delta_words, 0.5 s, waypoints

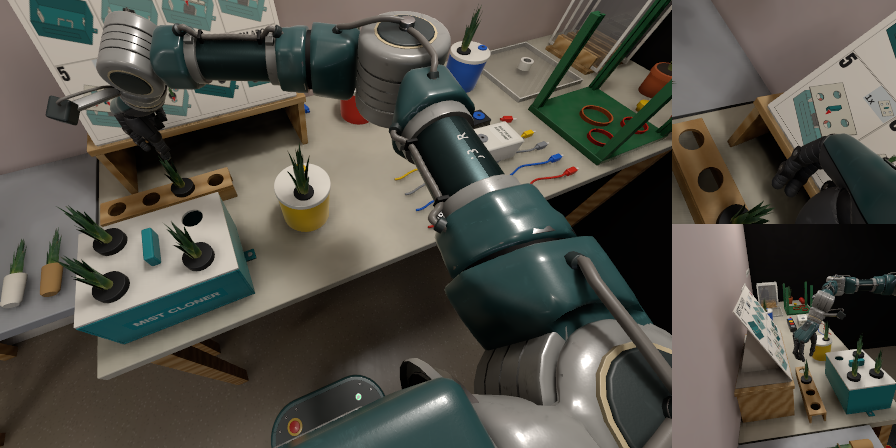R -339 389 418, 0 100 0, -80 0 60, 34, tips 15 23 124, 24 71 125, 7 72 125, -10 40 66, -21 39 59. Base. Head -22 57. Camera 557, 0 84 54, 100 0 0

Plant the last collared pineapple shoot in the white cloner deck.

R left 1 down 79 tipaway 0 close 14t500509499i499493499m500494499r500500497l500500498 B500500500 E500500
